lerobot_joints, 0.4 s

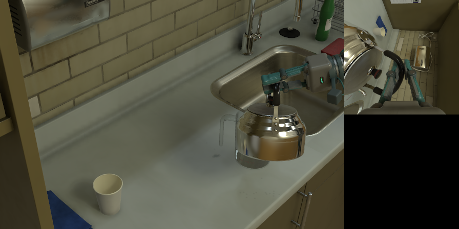R joints -61 107 36 41 -26 -35 112, 456 606 351, 68 69 -26, 13 23 96, 11. Torso joints 667. Base. Camera -45 1420 954, 56 -57 -60, -71 -71 1
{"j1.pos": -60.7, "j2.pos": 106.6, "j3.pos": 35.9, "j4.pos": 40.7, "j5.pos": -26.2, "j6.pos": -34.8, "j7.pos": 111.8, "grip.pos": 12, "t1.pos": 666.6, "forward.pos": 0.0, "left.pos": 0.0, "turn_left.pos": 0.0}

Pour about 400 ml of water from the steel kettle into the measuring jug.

{"j1.pos": -60.8, "j2.pos": 106.7, "j3.pos": 35.8, "j4.pos": 40.6, "j5.pos": -26.1, "j6.pos": -35.0, "j7.pos": 111.7, "grip.pos": 0, "t1.pos": 666.8, "forward.pos": 0.0, "left.pos": 0.0, "turn_left.pos": 0.0}
